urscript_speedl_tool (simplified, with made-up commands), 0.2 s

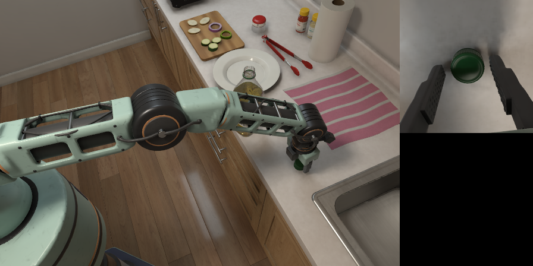R 240 809 440, 12 99 5, 41 0 -91, 50. Camera 821, -8 81 58, 100 9 0

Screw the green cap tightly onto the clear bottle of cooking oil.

speedl(in_tool([-0.003, 0.002, 0.005, 0.00, 0.00, 0.00]), a=5)
rq_move(96)
